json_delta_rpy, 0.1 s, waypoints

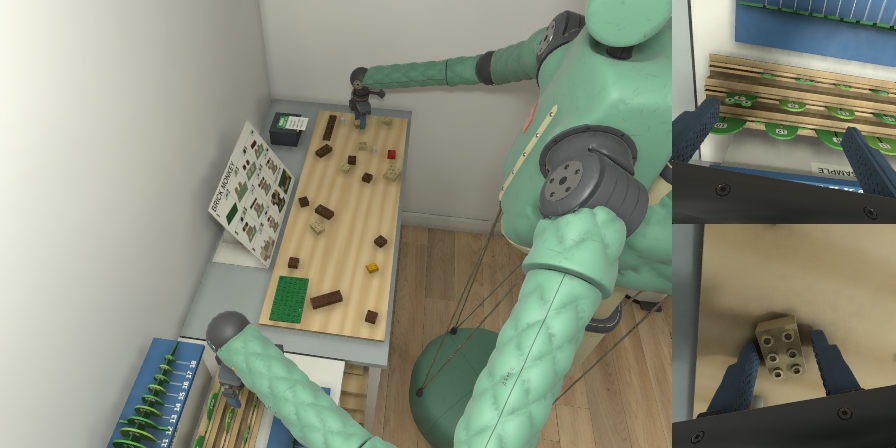R 657 -745 790, 0 0 -100, -54 84 0, 48. L 671 494 1029, 0 0 -100, 0 100 0, 110. Base. Camera 358 891 2112, 16 -62 -77, -97 -23 -1

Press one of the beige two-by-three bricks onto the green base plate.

{"right": {"position": {"x": 0.1, "y": -0.4, "z": 0.4}, "rotation": {"roll": -0.1, "pitch": -0.1, "yaw": 0.0}}, "left": {"position": {"x": 0.1, "y": -0.6, "z": -0.3}, "rotation": {"roll": 0.0, "pitch": -0.1, "yaw": 0.0}}, "base": {"forward": 0.1, "left": 0.5, "turn_left": 0.0}}
